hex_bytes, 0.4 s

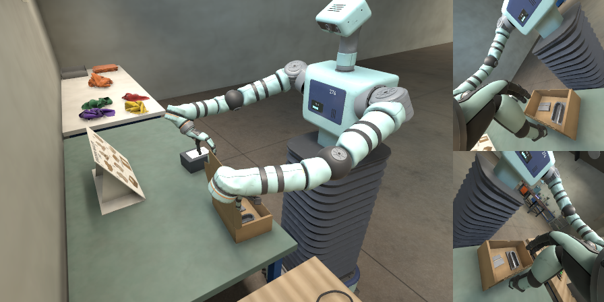R -103 549 945, 18 98 -11, 84 -21 -51, 60, tips 13 3 105, 18 75 106, 3 75 105. L 24 548 651, 4 98 21, -21 21 -96, 59, tips 12 -4 104, 17 -76 105, 3 -75 105. Base. Camera 1576, -2 50 87, 100 4 0

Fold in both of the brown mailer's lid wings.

76F7FAA2C8107BE8D940980080080080080080080080080077181EA297FD7D372344E800800800800800800800800800800800800
